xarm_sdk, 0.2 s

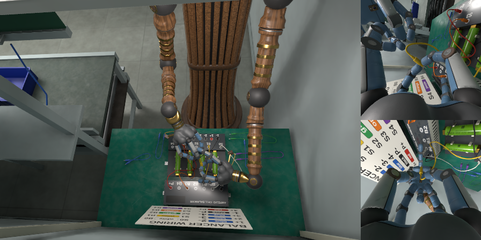R 643 -112 313, 63 44 -64, -57 82 2, 33, tips 0 -27 179, 27 0 179, 0 26 179, -27 0 178. L 694 -88 255, -27 -94 -19, -78 33 -53, 5, tips 0 15 161, 115 0 177, 0 -9 159, -116 0 177. Base. Camera 934 -63 1466, -39 -11 -92, -4 99 -10
right.set_servo_cartesian([643.1, -112.1, 312.9, 178.6, 50.2, -146.5])
right.set_gripper_position(145)
right.move_thumb(0.0, -26.6, 178.9)
right.move_index(27.0, 0.2, 179.0)
right.move_middle(-0.2, 26.3, 178.7)
right.move_ring(-26.6, -0.2, 178.5)
left.set_servo_cartesian([694.0, -88.1, 255.2, -109.8, -55.6, -179.5])
left.set_gripper_position(22)
left.move_thumb(0.0, 15.2, 161.3)
left.move_index(115.4, -0.2, 177.0)
left.move_middle(-0.3, -9.4, 159.2)
left.move_ring(-115.8, 0.0, 177.3)
base.move(0.0, 0.0, 0.0)

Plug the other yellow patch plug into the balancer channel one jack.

right.set_servo_cartesian([643.3, -112.1, 312.6, 178.6, 50.1, -146.5])
right.set_gripper_position(147)
right.move_thumb(0.0, -26.8, 179.0)
right.move_index(27.0, 0.2, 178.5)
right.move_middle(-0.2, 26.6, 178.8)
right.move_ring(-26.9, -0.2, 178.6)
left.set_servo_cartesian([693.5, -87.9, 255.2, -109.7, -55.6, -179.5])
left.set_gripper_position(0)
left.move_thumb(0.0, 4.3, 153.2)
left.move_index(116.2, -0.2, 176.9)
left.move_middle(-1.7, 4.6, 148.2)
left.move_ring(-116.1, 0.0, 176.8)
